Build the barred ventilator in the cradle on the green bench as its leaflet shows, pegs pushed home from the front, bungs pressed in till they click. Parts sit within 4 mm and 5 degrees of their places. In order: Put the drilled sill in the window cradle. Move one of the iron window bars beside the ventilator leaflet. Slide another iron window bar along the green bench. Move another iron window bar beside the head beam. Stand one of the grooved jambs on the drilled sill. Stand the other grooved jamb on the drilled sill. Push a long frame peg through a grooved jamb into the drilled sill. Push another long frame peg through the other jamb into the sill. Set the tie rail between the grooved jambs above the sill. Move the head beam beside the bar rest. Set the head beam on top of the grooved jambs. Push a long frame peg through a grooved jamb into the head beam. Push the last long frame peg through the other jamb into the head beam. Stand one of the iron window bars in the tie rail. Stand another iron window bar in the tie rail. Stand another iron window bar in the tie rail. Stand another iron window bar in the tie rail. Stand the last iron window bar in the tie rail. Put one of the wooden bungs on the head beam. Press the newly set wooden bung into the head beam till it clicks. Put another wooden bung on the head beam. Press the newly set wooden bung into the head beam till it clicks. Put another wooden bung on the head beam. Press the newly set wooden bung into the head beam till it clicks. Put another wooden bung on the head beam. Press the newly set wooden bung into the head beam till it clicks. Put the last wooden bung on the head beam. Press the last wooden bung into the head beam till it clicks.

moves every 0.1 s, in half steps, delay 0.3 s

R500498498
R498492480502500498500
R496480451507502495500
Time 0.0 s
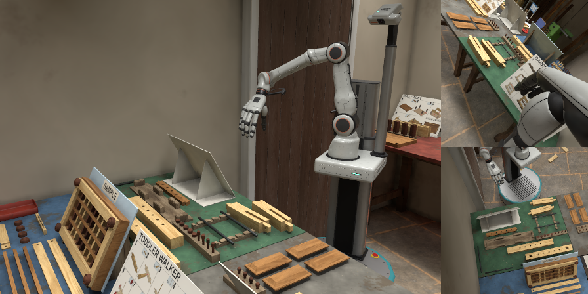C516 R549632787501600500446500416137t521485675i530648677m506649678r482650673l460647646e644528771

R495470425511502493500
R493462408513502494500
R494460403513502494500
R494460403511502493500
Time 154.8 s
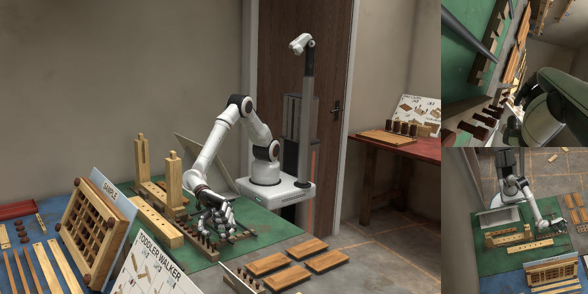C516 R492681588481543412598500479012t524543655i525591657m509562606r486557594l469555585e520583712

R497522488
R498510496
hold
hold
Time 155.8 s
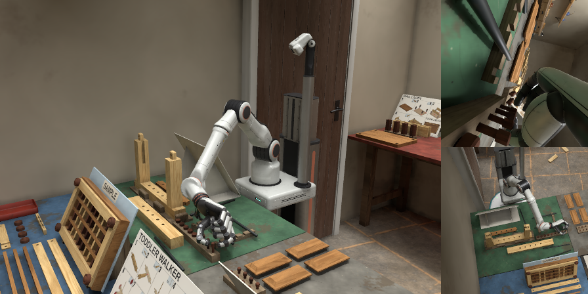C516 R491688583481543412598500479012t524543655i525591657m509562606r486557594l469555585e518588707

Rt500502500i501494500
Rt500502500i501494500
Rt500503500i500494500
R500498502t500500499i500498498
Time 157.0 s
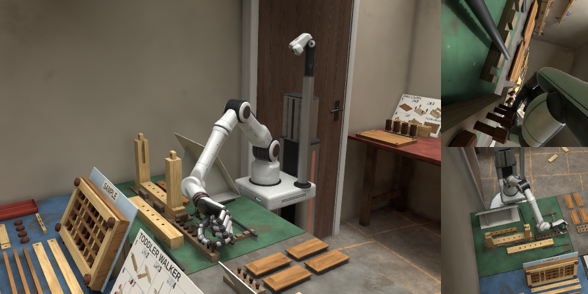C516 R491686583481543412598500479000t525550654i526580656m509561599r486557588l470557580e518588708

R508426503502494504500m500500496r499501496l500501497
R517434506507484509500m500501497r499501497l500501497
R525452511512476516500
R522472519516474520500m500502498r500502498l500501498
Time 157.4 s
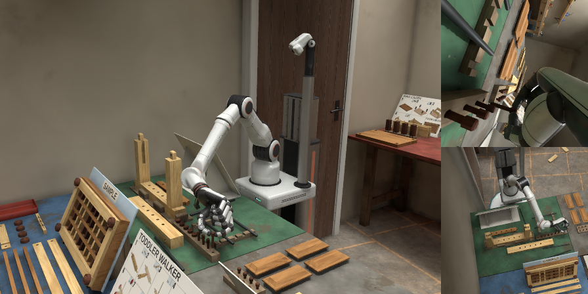C516 R491675583481543412598501480000t525550654i526579656m509561593r486558583l470558576e521583711

R517486524517474522500
R511496529517474522500
R506500535517476522500m500501499r499502499
R501504542517476522500
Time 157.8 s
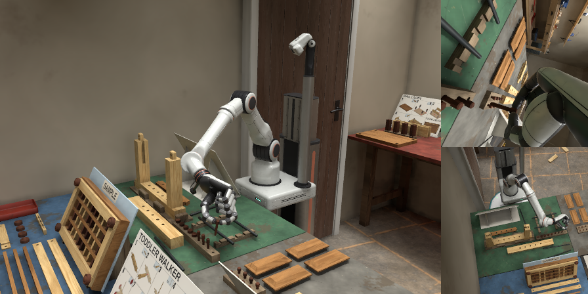C516 R496667586490549414599515497000t525550654i526579656m509563590r486559580l469559573e524579715

R496504548519476524500
R491508553519478524500
R491508557519478524500
R491512561519476523500
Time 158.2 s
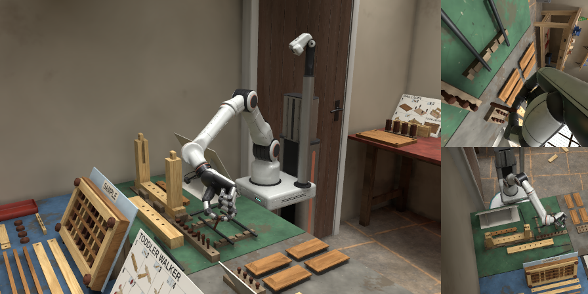C516 R497667595496558419593531518001t525550654i526579656m509564589r485561579l469560572e526577716

R490512565519476523500
R490514567521476523500
R490516567521476523500
R490516565521476523500
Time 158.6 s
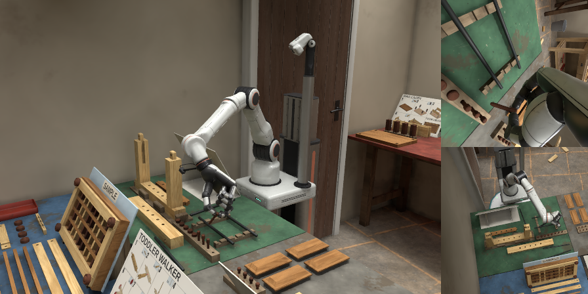C516 R495670608499568426582543538001t524550654i526579656m509564589r485561579l469560572e528575719

R490516565522476521500
R490514563522476521500
R491514561521476523500
R491514559521476523500
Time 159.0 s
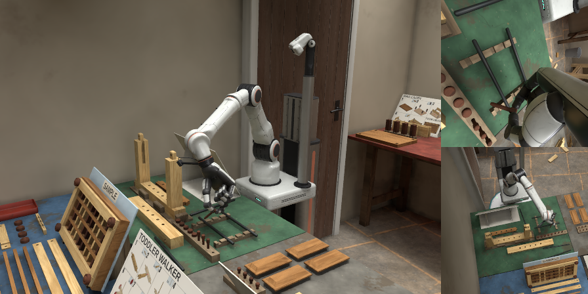C516 R493674622499577436565549558001t524550654i526579656m509564589r485561579l469560572e531572722

R491510557522478521500
R491510557522476521500
R491508553521476523500
R490508551523478523500
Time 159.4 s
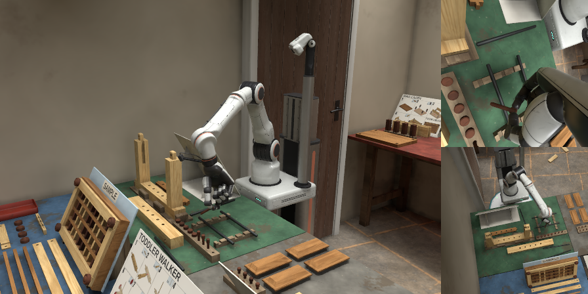C516 R490677636497585447544549575001t524550654i526579656m509564589r485561579l469560572e534570724

R490504551521478523500
R490504551522476521500
R492504551522476521500
R490504549523478523500
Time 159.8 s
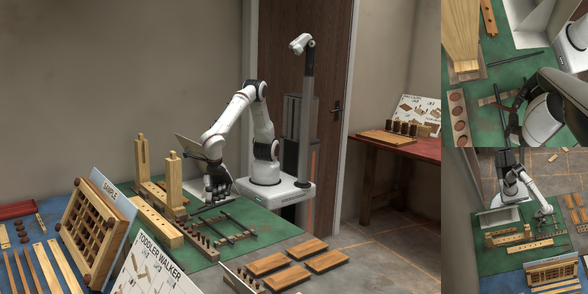C516 R488679648491591459522542588001t524550654i526579656m509564589r485561579l469560572e538568727

R490504549523478523500
R488506549524478521500
R486510551522478521500
R486516551523478523500
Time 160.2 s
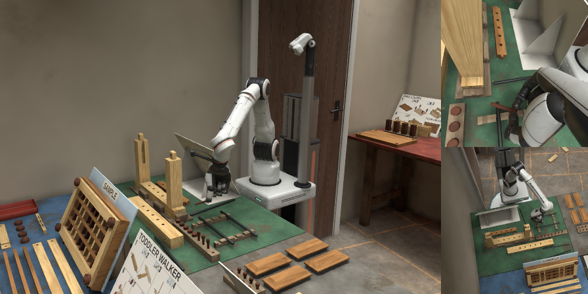C516 R485680659483594470499530595001t524550654i526579656m509564589r485561579l469560572e542566730

R486518553523478523500
R484522550524478521500
R482526552524478521500
R480532550524478521500
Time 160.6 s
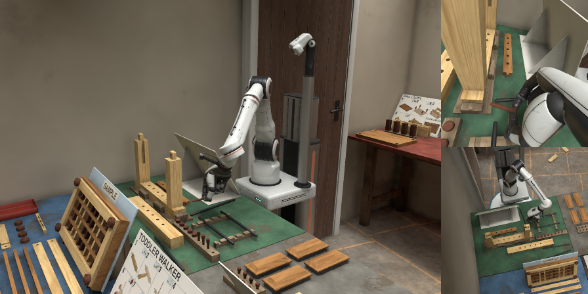C516 R481682670472594481479513597001t524550654i526579656m509564589r485561579l469560572e545565732

R478536552524478521500
R476538545524476517500
R471540539522476515500
R463532520517482512500
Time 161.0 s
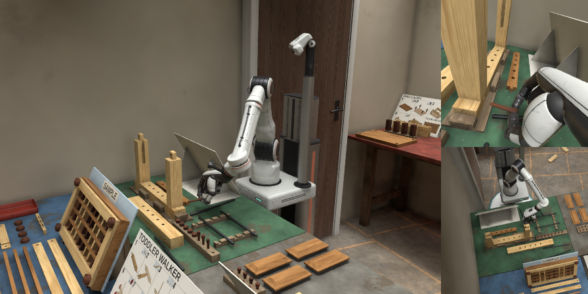C516 R476688681460591491461492592001t524550654i526579656m509564589r485561579l469560572e546565731

R461522505511488507500
R474512501507492505500
hold
R500500502
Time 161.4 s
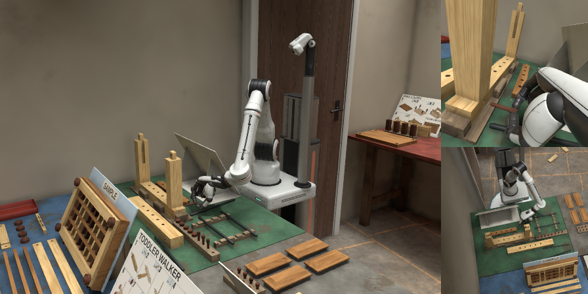C516 R468695687453588496449476583001t524550654i526579656m509564589r485561579l469560572e544567726

hold
hold
hold
hold
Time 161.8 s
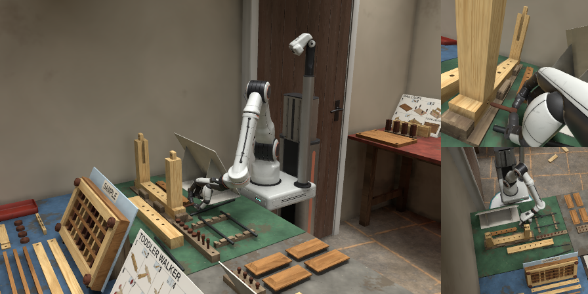C516 R466696687452588497447474581001t524550654i526579656m509564589r485561579l469560572e542568723

R500500502
hold
R500500502
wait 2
R500498502498504500500
R498498500498508500500
R494498497500508502500
R493500495
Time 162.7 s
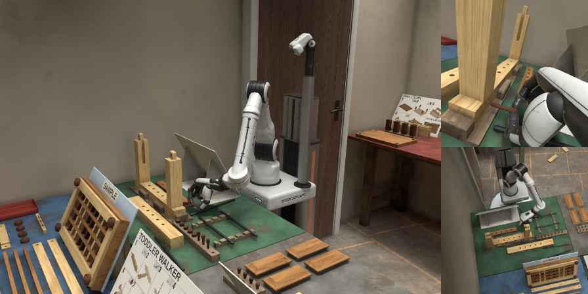C516 R466696687452588497448474581001t524550654i526579656m509564589r485561579l469560572e542569723

R491500495500502500500
R490498497
R492498497
R492498497
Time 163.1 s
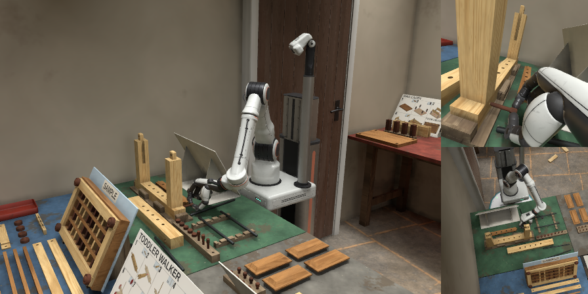C516 R465696686451587499452474583001t524550654i526579656m509564589r485561579l469560572e541570721

R490498497
R491500495
R493500495
R492498497
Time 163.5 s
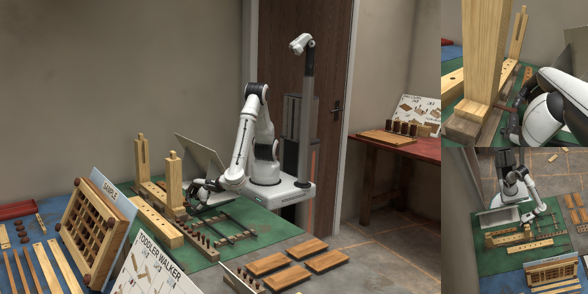C516 R463696685451587499452474584001t524550654i526579656m509564589r485561579l469560572e540570720

R490498497
R490498497
R490498497
R492498497
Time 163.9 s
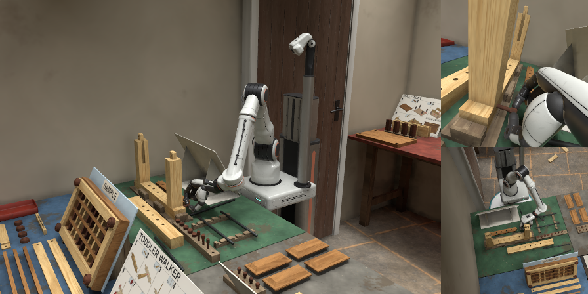C516 R461696684451587499452474584001t524550654i526579656m509564589r485561579l469560572e539571719

R492500497
R490498497
R491498495
R493498495
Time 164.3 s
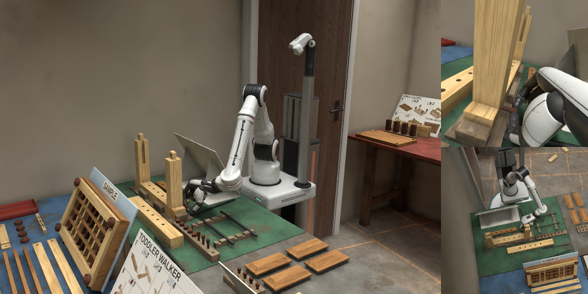C516 R459696682451587499452474584001t524550654i526579656m509564589r485561579l469560572e538572718

R492498497
R490498497
R490500497
R492500497
